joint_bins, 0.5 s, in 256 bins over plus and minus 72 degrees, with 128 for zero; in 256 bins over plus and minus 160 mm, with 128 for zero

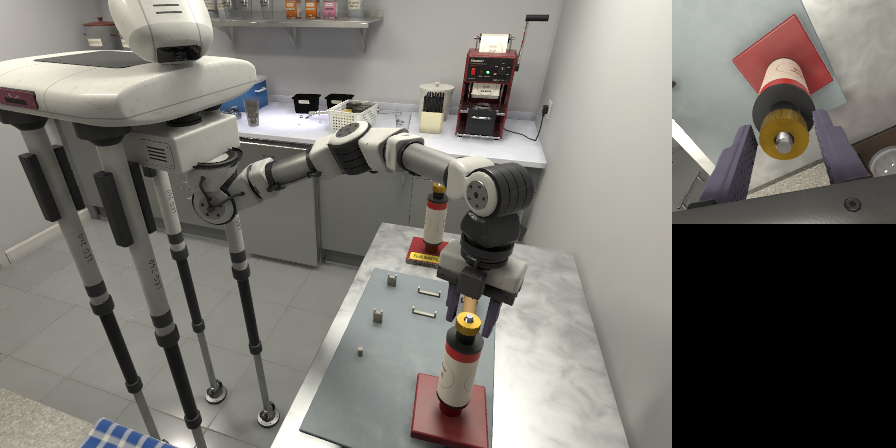R joints -19 115 97 60 64 96 -121, 852 -139 243, -1 -1 -100, 98 -18 0, 46. Torso joints 687. Base. Camera 872 -641 687, -39 77 -50, 90 44 -1

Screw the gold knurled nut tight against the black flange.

128 132 134 129 122 124 65 108 128 128 128 128
